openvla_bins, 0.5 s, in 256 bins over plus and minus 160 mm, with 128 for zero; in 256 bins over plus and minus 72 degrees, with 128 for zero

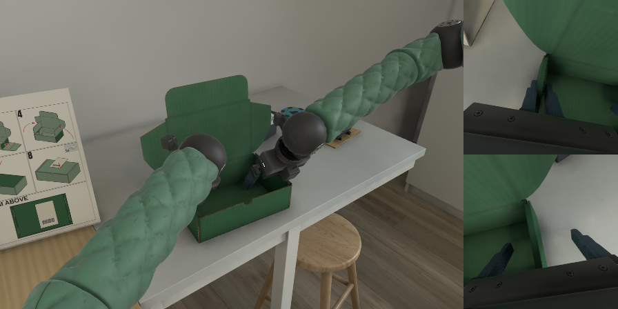R 91 56 928, -26 47 85, 88 -26 41, 110. L -111 99 834, -28 44 85, 87 -26 42, 15. Base. Camera 567, 0 -85 -52

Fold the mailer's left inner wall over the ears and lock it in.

167 79 84 111 132 120 255 128 146 138 129 128 128 17 128 128 128
